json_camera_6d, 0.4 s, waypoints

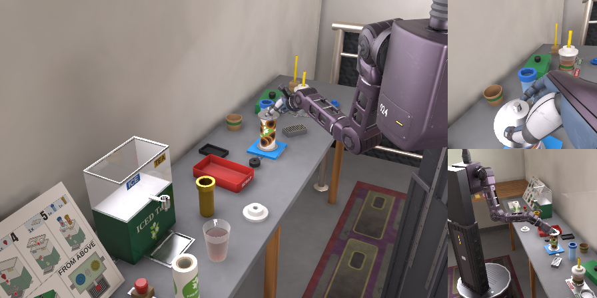R 167 -140 1555, -70 48 53, 29 -49 82, 28, tips 12 12 105, 12 67 106, 5 36 62, -8 33 56, -18 33 50. Base. Camera 845, -2 -86 -51
{"arm": {"position": [0.167, -0.140, 1.555], "rotation": [-0.654, -0.727, -0.209, 0.288, -0.494, 0.820], "gripper": 0.028, "thumb": [0.012, 0.012, 0.105], "index": [0.012, 0.067, 0.106], "middle": [0.005, 0.036, 0.062], "ring": [-0.008, 0.033, 0.056], "little": [-0.018, 0.033, 0.050]}, "base": [0.000, 0.000, 0.000]}

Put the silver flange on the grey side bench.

{"arm": {"position": [0.167, -0.140, 1.555], "rotation": [-0.654, -0.727, -0.208, 0.288, -0.494, 0.820], "gripper": 0.018, "thumb": [0.013, 0.018, 0.105], "index": [0.012, 0.059, 0.106], "middle": [0.005, 0.036, 0.062], "ring": [-0.008, 0.034, 0.055], "little": [-0.017, 0.033, 0.050]}, "base": [0.000, 0.000, 0.000]}
